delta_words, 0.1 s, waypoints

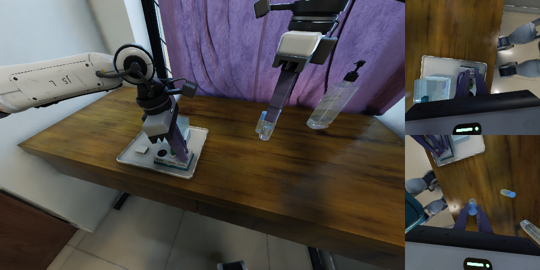R 177 187 287, 0 100 1, 63 0 78, 24. L -58 318 268, 24 97 1, 1 0 -100, 15. Base. Head -6 42. Camera 379, 0 67 74, 100 0 0

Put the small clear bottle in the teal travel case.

R up 1 cw 1 close 24 L down 3 tipaway 0 close 3 B500500500
